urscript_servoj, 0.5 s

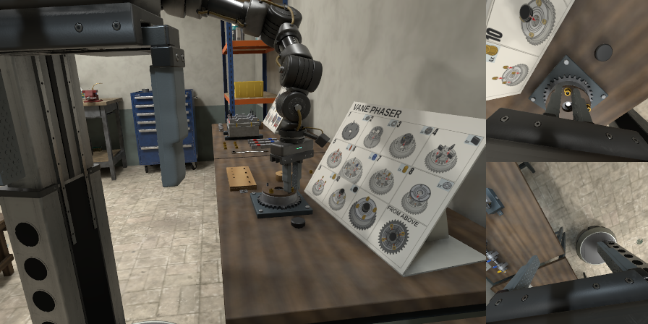R joints 121 73 -133 130 -75 -1 -131, 349 -451 296, 0 0 -100, -100 -9 0, 110. L joints 75 15 -119 88 -57 -14 -61, 468 143 65, 0 0 -100, -69 -72 0, 20. Torso joints 887. Base. Camera 493 -627 352, -19 94 -27, 98 19 -3
servoj([2.1152, 1.2722, -2.3142, 2.2699, -1.3060, -0.0177, -2.2927]) # right
rq_move(0) # right
servoj([1.3037, 0.2671, -2.0719, 1.5311, -0.9867, -0.2363, -1.0726]) # left
rq_move(209) # left
set_torso([0.887])
set_base([0.000, 0.000, 0.0000])

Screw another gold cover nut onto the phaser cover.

servoj([2.1155, 1.2716, -2.3140, 2.2718, -1.3063, -0.0180, -2.2903]) # right
servoj([1.3351, 0.3066, -2.0473, 1.6016, -1.0264, -0.2414, -0.9865]) # left
rq_move(199) # left
set_base([0.000, 0.000, 0.0002])
